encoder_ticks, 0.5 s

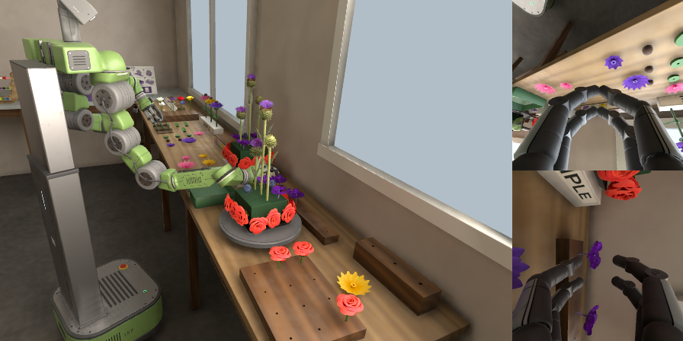R joints 59 5 24 76 81 -72 -42, 546 -591 948, 95 -9 -29, 29 -3 96, 44, tips 18 -30 147, 18 30 147, -18 30 147, -18 -30 146. L joints 30 -10 67 73 115 -163 -72, 506 271 1012, 34 -48 -81, 76 64 -5, 0, tips 19 8 145, 18 -5 146, -18 -7 146, -18 6 145. Torso joints 691. Base. Camera -406 -1426 1530, 66 64 -40, 71 -70 4
2716,2109,2316,2910,2969,1227,1569,44,18,-30,147,18,30,147,-18,30,147,-18,-30,146,2387,1932,2812,2874,3353,194,1233,0,19,8,145,18,-5,146,-18,-7,146,-18,6,145,691,0,0,2048

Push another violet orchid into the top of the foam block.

2677,2150,2289,2862,2946,1288,1535,31,18,-22,147,18,24,147,-18,25,147,-18,-25,147,2386,1933,2811,2874,3352,195,1233,0,19,6,145,18,-1,144,-18,-3,144,-18,3,144,691,0,0,2048
